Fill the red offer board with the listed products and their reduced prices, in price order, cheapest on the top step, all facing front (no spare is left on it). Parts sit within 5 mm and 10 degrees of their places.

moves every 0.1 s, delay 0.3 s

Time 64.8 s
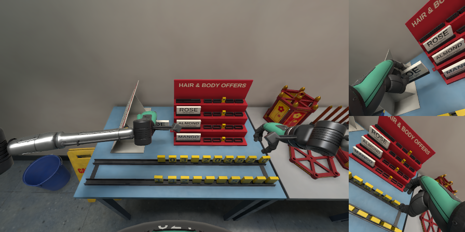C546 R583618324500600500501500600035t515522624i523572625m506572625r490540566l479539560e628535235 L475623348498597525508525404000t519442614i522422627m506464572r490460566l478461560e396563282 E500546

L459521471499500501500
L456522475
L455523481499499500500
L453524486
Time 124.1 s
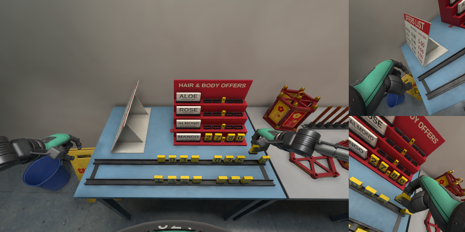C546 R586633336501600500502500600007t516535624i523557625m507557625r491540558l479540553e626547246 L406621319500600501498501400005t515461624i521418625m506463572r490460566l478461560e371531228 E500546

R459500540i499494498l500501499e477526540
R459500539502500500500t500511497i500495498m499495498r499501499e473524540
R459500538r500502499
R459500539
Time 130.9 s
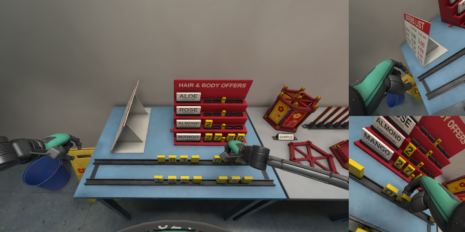C546 R564656331501600499502501600015t515532624i524561625m506562625r490540566l478539559e617566254 L406621319500600501498501400005t515461624i521418625m506463572r490460566l478461560e371531227 E500546

R500499500t501509497i499495498m500496498r501500498l501500499
R500496500t501513496i499493498m499494497r501500497l501500497
R500488500t501515495i499493498m499493497
R500480502t502518494i498491497m499491496r500500497
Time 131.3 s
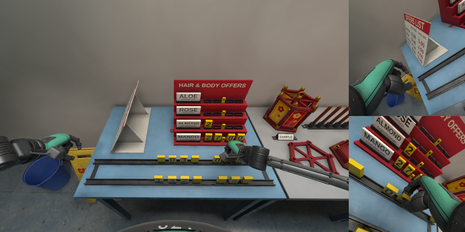C546 R564656331501600499502501600010t515534624i524558625m506558625r489540566l478539559e617566254 L406621319500600501498501400005t515461624i521418625m506463572r490460566l478461560e371531228 E500546

R499469510t502516494m500492496r500500497l500500498
R497463521t502515495m500492497l500501498
R495468534501500500500t501514495i499492497m500493497r500500497l501501498
R493477545t501513495m500494497r500500497l500501498e488504525
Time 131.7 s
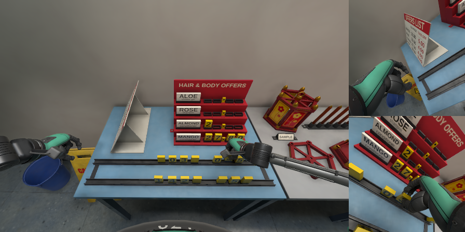C546 R564648332501600499502501600007t515536624i523557625m506557625r490540562l479539556e619563254 L406621319500600501498501400005t515461624i521418625m506463572r490460566l478461560e371531228 E500546

R492483550501500500500t501512496i499493497l500501498e483507530
R492485551502500500500t501511497i499494498m499495498r500501498l500500498e481507531
R492486551m499495498l500501498e479507530
R492487549502500500500t501512496r499501498e477506530
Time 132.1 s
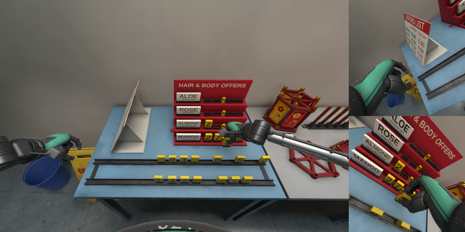C546 R562638347501600500502500600007t515535624i524557625m507557625r491540559l479541553e617563260 L406621319500600501498501400005t515461624i521418625m506463572r490460566l478461560e371531228 E500546

R493494542r499501499e477505525
R495504531t501511497i499494498r499501499e480506519
R498507517t501510497r500502499e488504510
R500506505t501509497
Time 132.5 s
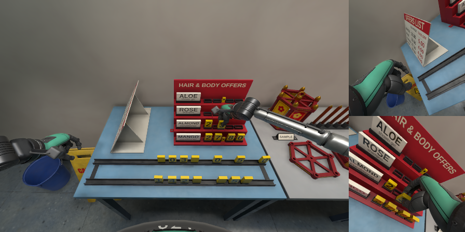C546 R559632368501600502502498600007t515535624i524557625m506558625r490541557l478542551e608565273 L406620319500600501498501400005t515461624i521418625m506463572r490460566l478461560e371531227 E500546

Ri499495498m500495498
R501500499501500500500m500496498
hold
Rt501510497m500495498
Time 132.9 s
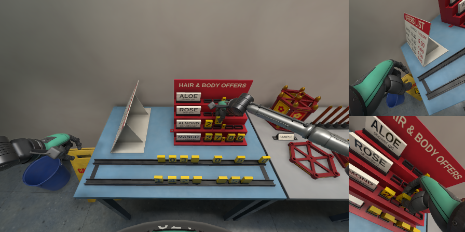C546 R558635374501600502502498600008t515535624i524557625m506557625r490543556l478542551e602567278 L406621319500600501498501400005t515461624i521418625m506463572r490460566l478461560e371531227 E500546

R500501500t501512496i499494498
R499505499m500494498
R499508499
R500509499
R500509500
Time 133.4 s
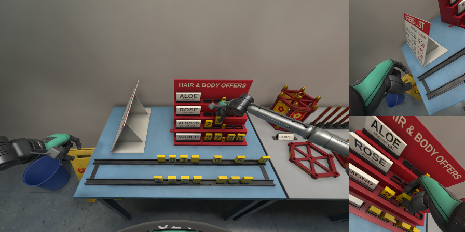C546 R558635374501600503502497600007t515535624i524557625m506558625r490543556l478542551e602567278 L406621319500600501498501400005t515461624i521418625m506463572r490460566l478461560e371531227 E500546

R500509500t501511497
R500509500t501510497m499495497
R500507500
R500504500499500500500i499495499m499496498
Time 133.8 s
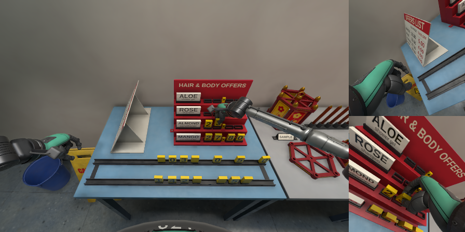C546 R558639374501600503502497600007t515535624i524557625m507557625r490543556l478542551e601569278 L406621319500600501498501400005t515461624i521418625m506463572r490460566l478461560e371531228 E500546

hold
R501504500
hold
hold
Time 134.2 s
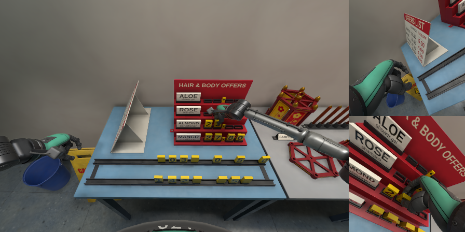C546 R558641374501600503502497600007t515535624i524557625m506557625r490543556l478542551e601570279 L406621319500600501498501400005t515461624i521418625m506463572r490460566l478461560e371531228 E500546

Rt500507498i499496498m500498499
Rt500503500i500499500m500499500
Rt500499500i500501500m500501500
Rt500499500i500502500m500502500
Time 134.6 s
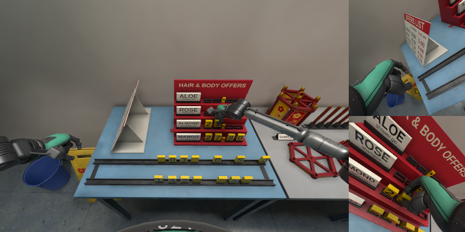C546 R558641374501600503502497600007t515535624i524557626m506557625r490543556l478542551e601570279 L406621319500600501498501400005t515461624i521418625m506463572r490460566l478461560e371531228 E500546

Rt500499499i500502500m500503500
Rt500498499i500503500m500504500
Rt500495500i500507500m500509501r500499501l500499501
Rt500491500i500510500m500514502r500499502l500500503
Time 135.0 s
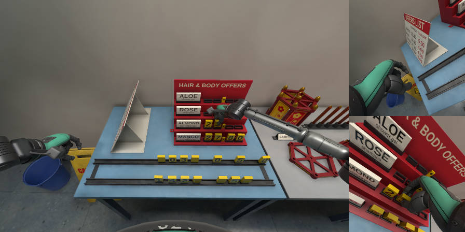C546 R558641374501600503502497600010t515532625i524558626m506557624r490543556l478542551e601570279 L406621319500600501498501400005t515461624i521418625m506463572r490460566l478461560e371531228 E500546

Rt500493500m500516502r500498506l500499503
Rt500497500i500507500m500518503r500499504l501498506
Ri500506500m501518504r500498504
Ri500506501m501517505r500498503l500500503
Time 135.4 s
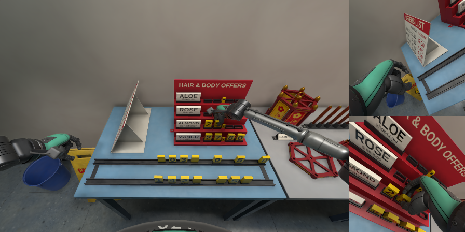C546 R558641374501600503502497600021t515526624i524564625m506559622r490542557l478541553e601570279 L406621319500600501498501400005t515461624i521418625m506463572r490460566l478461560e371531228 E500546

R501502503m501518505r500499503l500500502
R501498503i500506501m501518505l500500502
R501493504m501518505r500500502
R501484503m501516504r500500502
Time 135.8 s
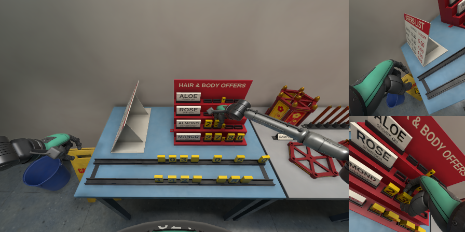C546 R558641374501600503502497600026t515525624i523567625m506564622r490539563l478540558e601570279 L406620319500600501498501400005t515461624i521418625m506463572r490460566l478461560e371531228 E500546

R501476502r500501501
R499476499500497501500i500498500m500507501r500501501
R497483494500492500500i500497500m499491498
R493492486500482500500i500497500m499487498
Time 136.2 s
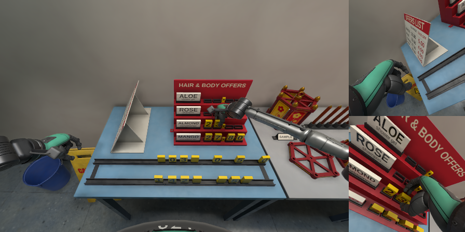C546 R558638373501600502502498600034t515525624i523572625m507574627r490539565l479539559e602568278 L406621319500600501498501400005t515461624i521418625m506463572r490460566l478461560e371531228 E500546

R491499479499473500500
R489504476499468500500m500494499
R488505475499466500500
R487506475500465500500e508490496
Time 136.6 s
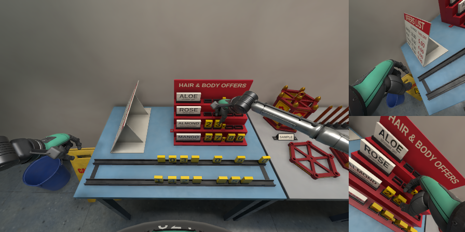C546 R556630371500600502489498599033t515525624i523570625m506575626r490540566l479539560e606565276 L406621319500600501498501400005t515461624i521418625m506463572r490460566l478461560e371531227 E500546

R488505475500465500500
R488505475499465500500
R487506474499465500500
R487506474499465500500
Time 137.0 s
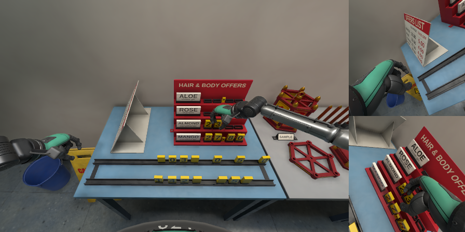C546 R551633359500600502440499580030t515525624i523569625m506569625r490540566l479539560e611561272 L406621319500600501498501400005t515461624i521418625m506463572r490460566l478461560e371531227 E500546

R487506475499466500500
R487505475499466500500
R487506475500465500500
R488506475500465500500
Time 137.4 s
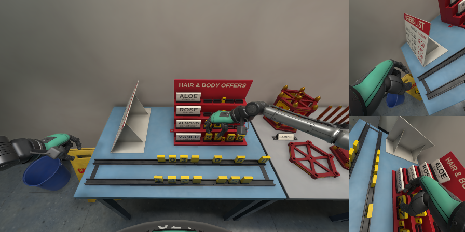C546 R546635349500600501409499541030t515525624i523569625m506569625r490540566l479539560e609563273 L406621319500600501498501400005t515461624i521418625m506463572r490460566l478461560e371531228 E500546

R488506475500465500500
R488505475500466499500
R488505475499466499500e486502514
R487506475499466499500
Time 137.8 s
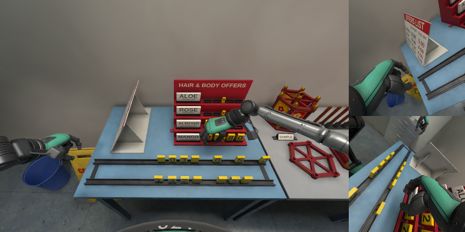C546 R540637338499600500400499493030t515525624i523569625m506569625r490540566l479539560e605566276 L406621319500600501498501400005t515461624i521418625m506463572r490460566l478461560e371531228 E500546

R487506475500466500500
R488506475500466500500
R488505475500466499500
R488505475500466499500
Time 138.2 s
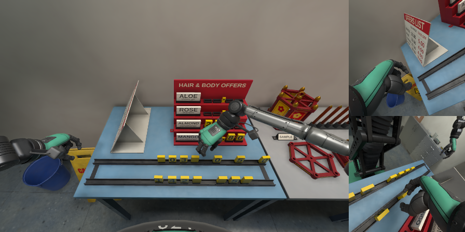C546 R536639329500600499412499452030t515525624i523569625m506569625r490540566l479539560e601567280 L406621319500600501498501400005t515461624i521418625m506463572r490460566l478461560e371531228 E500546

R487505475500466500500e482501513
R487506475499466500500
R488507476500467499500
R490512480500473499500
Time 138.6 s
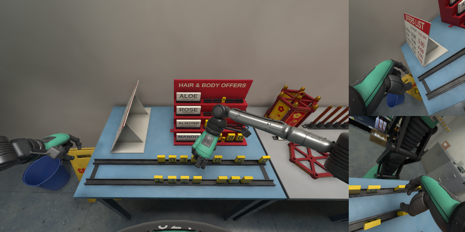C546 R530641319500600500446500416030t515525624i523569625m506569625r490540566l479539560e594569284 L406620319500600501498501400005t515461624i521418625m506463572r490460566l478461560e371531227 E500546

R493516486500481500500
R496513492499490500500
R499506497
hold
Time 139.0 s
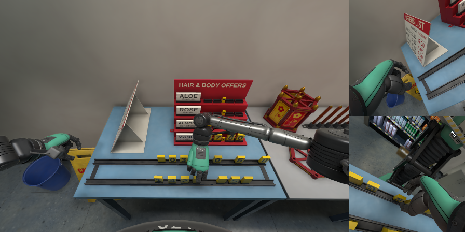C546 R526645309500600500489500401030t515525624i523569625m506569625r490540566l479539560e587570288 L406621319500600501498501400005t515461624i521418625m506463572r490460566l478461560e371531227 E500546

hold
R500500501
hold
hold
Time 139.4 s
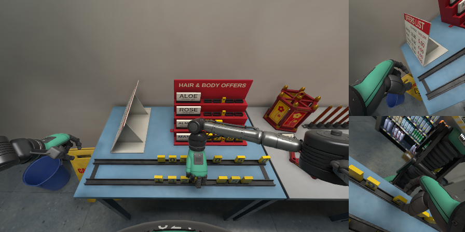C546 R525648307500600499498499400030t515525624i523569625m506569625r490540566l479539560e584572289 L406621319500600501498501400005t515461624i521418625m506463572r490460566l478461560e371531227 E500546

R500509500501500500500t500502500i500497500m500497500
R500518500t500507500i500491500m500491500
R500517499t500511500i500489500m500489500
R499510500t500502499i500498499m500499499
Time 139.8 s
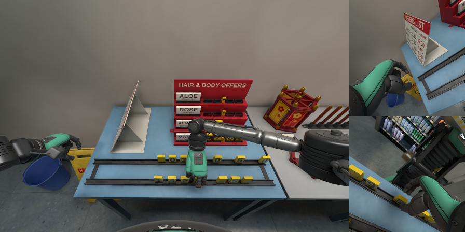C546 R525649307500600499498499400030t515525624i523569625m506569625r490540566l479539560e584572289 L406621319500600501498501400005t515461624i521418625m506463572r490460566l478461560e371531227 E500546

R500504500t501510497i499495498m500496498r500500498l500500499
Rt500502500i500497500m500498500r499500500l501500500
Rt500501501i500498501
Ri500502500m500501500r500500501
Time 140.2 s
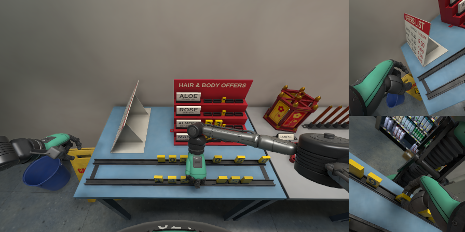C546 R524655307501600500498500400014t515532624i523561625m506561625r490540566l479539560e582574288 L406621319500600501498501400005t515461624i521418625m506463572r490460566l478461560e371531227 E500546

R500499500t501508497i499499498m500498498r500500498l500500499
R500496500t502516494i499494497m500494496r500500497l500500497
R500488500t502521492i499489497m499489496r500500497
R501479501500502500500t501518493i499488497m499489496r500500497l501500497
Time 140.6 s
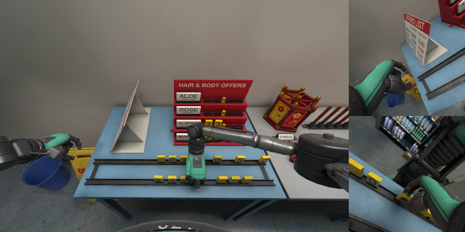C546 R524655307501600500498500400011t515533624i523560625m506559625r490540566l479539559e582574288 L406621319500600501498501400005t515461624i521418625m506463572r490460566l478461560e371531228 E500546

R505470506500509500500r500500497e516486500
R510466512500517500500l501501498
R515474519500525500500i498490496r500500497l500500498
R517486523499530501500l500500498
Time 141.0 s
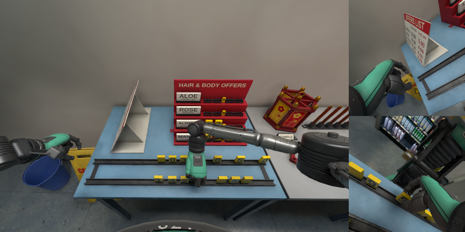C546 R525649308500600500496500400006t516537623i524558625m506558624r490540562l479539556e586571288 L406621319500600501498501400005t515461624i521418625m506463572r490460566l478461560e371531227 E500546

R519493525499533501500
R519494525500534500500t501517494i499492497m500492497r500501498l500501498
R519493525500534500500e520493488
R519493525500534500500r500501498l500501498e519492488
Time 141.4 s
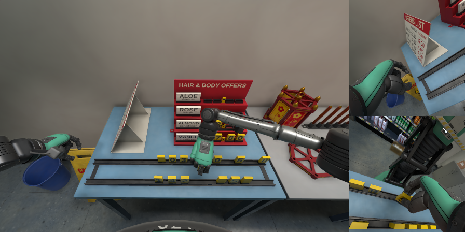C546 R531640316500600500460500409006t516536623i523558625m506557624r490540559l479540554e595568285 L406621319500600501498501400005t515461624i521418625m506463572r490460566l478461560e371531228 E500546

R519493525501534500500t501516494m499492496r500501499l500501499e518493487
R519493524501533500500t501515495i498493497l500501499e517494486
R519493524500533501500t501514495m499493496r500502499e516494486
R518494524500534501500i499493498m500493497
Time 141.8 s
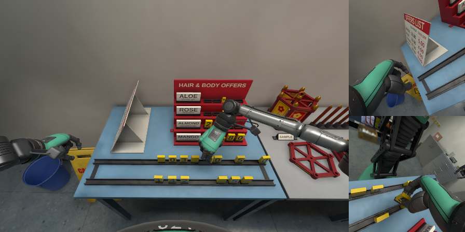C546 R539637326500600499421500439007t516536623i524558625m507558625r490541557l478541552e602565279 L406621319500600501498501400005t515461624i521418625m506463572r490460566l478461560e371531227 E500546

R518493525501534500500
R518493525501533500500t501516494i499492497
R519493525501533501500
R519494524500534501500t501514495
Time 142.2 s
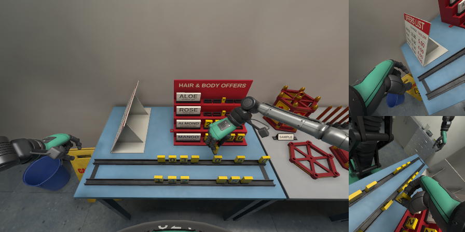C546 R546635336500600499401500483007t516536623i523558625m506557625r490543556l478542551e609563274 L406621319500600501498501400005t515461624i521418625m506463572r490460566l478461560e371531228 E500546

R519493524500534500500
R518493524501533500500e508490495
R518493525501533500500e507489496
R518493525501534500500
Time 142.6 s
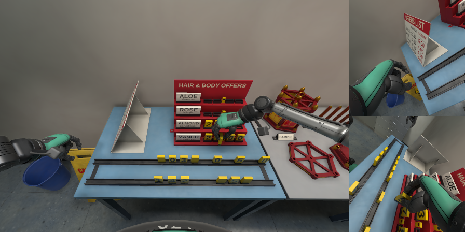C546 R555632347499600500405500532007t516536623i523558625m507557625r490543556l478542551e613560269 L406621319500600501498501400005t515461624i521418625m506463572r490460566l478461560e371531228 E500546

R518493525500534500500
R518493525500534500500
R518493525501534500500
R518494525501534500500
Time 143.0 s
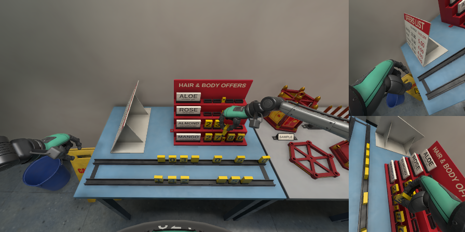C546 R561629356500600500427500568007t516536624i523558625m507557625r490543556l478542551e615557268 L406621319500600501498501400005t515461624i521418625m506463572r490460566l478461560e371531228 E500546

R519497525500534500500
R518501524500533499500
R513515517500524499500
R507527509500513499500m499492496
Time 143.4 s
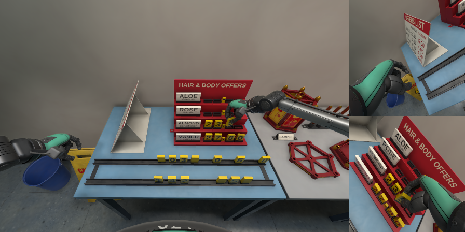C546 R569627366500600501467499594007t516536624i523558625m507557625r490543556l478542551e614557270 L406621319500600501498501400005t515461624i521418625m506463572r490460566l478461560e371531228 E500546

R503523503500505499500
R501511500
hold
hold
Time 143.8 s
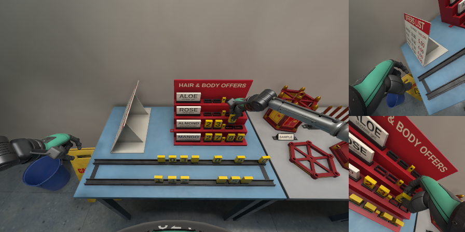C546 R575632374501600501500499600007t516536624i523558625m507557625r490543556l478542551e609561274 L406621319500600501498501400005t515461624i521418625m506463572r490460566l478461560e371531227 E500546

hold
hold
R499504500
R499508500e498500503
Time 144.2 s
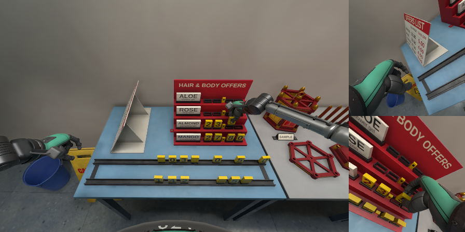C546 R575635374501600501502499600007t516536624i523558625m506557625r490543556l478542551e608562275 L406621319500600501498501400005t515461624i521418625m506463572r490460566l478461560e371531228 E500546

R499509500
R499508501
R500509499501500501500
R501509499502499501500
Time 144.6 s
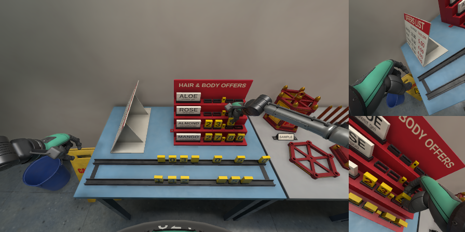C546 R575637374501600501502499600007t516536624i523558625m506557625r490543556l478542551e608562275 L406621319500600501498501400005t515461624i521418625m506463572r490460566l478461560e371531228 E500546

R501507499
R500504499501499500500
R500504499500499500500t501516494
Ri499492497
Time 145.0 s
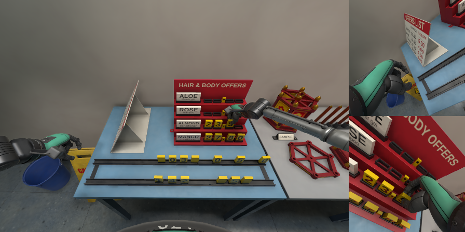C546 R575640374500600503501497600007t516536624i523557625m506557624r490543556l478542551e607563275 L406621319500600501498501400005t515461624i521418625m506463572r490460566l478461560e371531227 E500546

hold
Rt501517494m500492496
Rt501513496i499494498m500494497
R500503499t500504499i499498499m500498499
